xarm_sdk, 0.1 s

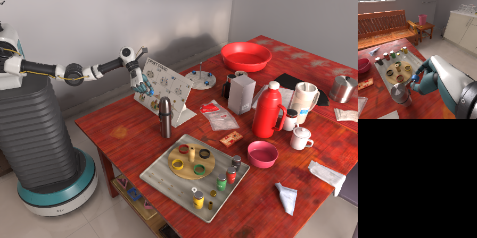R 684 -434 325, 54 -25 -80, -43 -90 0, 16, tips 16 25 124, 15 67 125, 7 44 65, -10 42 58, -22 41 52. Base. Camera 441 -1593 1124, 25 73 -64, 95 -32 0
arm.set_servo_cartesian([684.1, -433.9, 325.5, -179.9, -36.5, -25.5])
arm.set_gripper_position(143)
arm.move_thumb(15.5, 24.5, 124.4)
arm.move_index(14.7, 67.3, 125.1)
arm.move_middle(6.9, 44.0, 65.0)
arm.move_ring(-10.1, 42.1, 57.6)
arm.move_little(-21.6, 41.0, 52.2)
base.move(0.0, 0.0, 0.0)

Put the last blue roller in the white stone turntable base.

arm.set_servo_cartesian([683.3, -436.8, 324.9, -179.8, -36.4, -25.5])
arm.set_gripper_position(12)
arm.move_thumb(16.6, 31.8, 122.7)
arm.move_index(15.4, 60.1, 124.2)
arm.move_middle(6.9, 44.0, 64.9)
arm.move_ring(-10.4, 41.5, 57.4)
arm.move_little(-21.0, 40.2, 52.7)
base.move(2.1, 2.4, -0.1)
